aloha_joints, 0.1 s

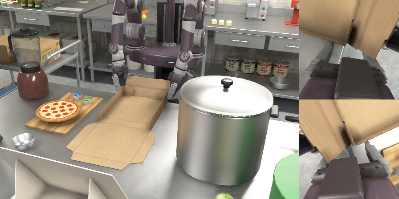R joints 2 5 51 110 90 16 -170, 376 -139 897, 23 27 -93, 96 -20 18, 94. L joints 2 7 48 113 88 16 -172, 369 140 898, 21 -26 -94, -97 -14 -18, 94. Torso joints 720. Base. Camera 1943 566 1681, -84 -29 -45, -33 94 1
[0.036, 0.119, 0.830, 1.973, 1.535, 0.271, -2.994, 1.00, 0.040, 0.093, 0.887, 1.926, 1.568, 0.284, -2.975, 1.00, 0.720, 0.000, 0.000, 0.000]

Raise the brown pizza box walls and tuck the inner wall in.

[0.024, 0.167, 0.757, 2.005, 1.504, 0.278, -2.918, 1.00, -0.024, 0.081, 0.880, 1.947, 1.681, 0.253, -2.827, 1.00, 0.720, 0.000, 0.000, 0.000]
